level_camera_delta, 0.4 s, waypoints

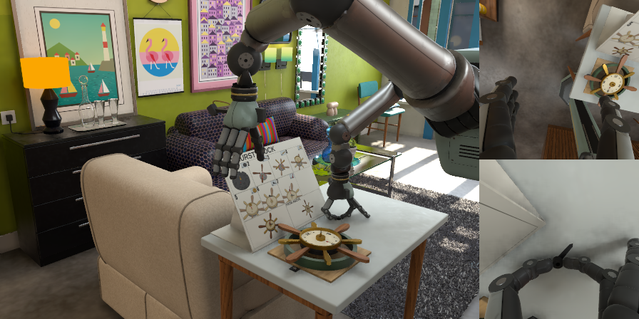R 360 640 1380, 5 100 1, 97 -5 24, 13, tips 0 -18 128, 23 101 130, 0 13 130, -23 99 132. L 11 290 933, 0 100 0, 56 0 83, 126, tips 0 76 145, 23 -74 147, 0 -74 147, -23 -74 147. Base. Camera 640, 0 29 96, 100 -1 0

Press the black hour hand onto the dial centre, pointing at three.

R500495500500500500487t500502499i500490507m500496499r500497502 L500500500 B500500500
